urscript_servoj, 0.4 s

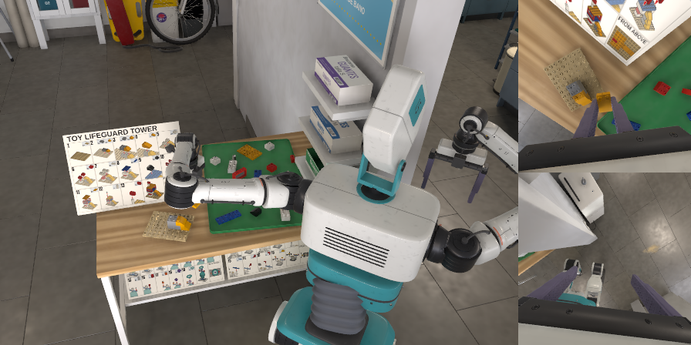R joints 107 42 -65 115 -61 115 -97, 330 -174 303, 0 0 -100, 0 -100 0, 128. L joints 74 135 -87 106 -81 79 61, 107 634 91, 1 0 -100, 100 -2 1, 30. Torso joints 262. Base. Camera -895 -132 1246, 69 34 -64, 46 -89 2
servoj([1.8644, 0.7394, -1.1402, 2.0151, -1.0602, 2.0121, -1.6998]) # right
rq_move(0) # right
servoj([1.2973, 2.3477, -1.5143, 1.8582, -1.4186, 1.3772, 1.0560]) # left
rq_move(195) # left
set_torso([0.262])
set_base([0.000, 0.000, 0.0000])

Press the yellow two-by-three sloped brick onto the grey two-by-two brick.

servoj([1.8637, 0.7402, -1.1403, 2.0155, -1.0613, 2.0119, -1.7009]) # right
servoj([1.3168, 2.4512, -1.6189, 1.7475, -1.4122, 1.3307, 1.1573]) # left
rq_move(254) # left
set_base([0.000, 0.000, -0.0002])
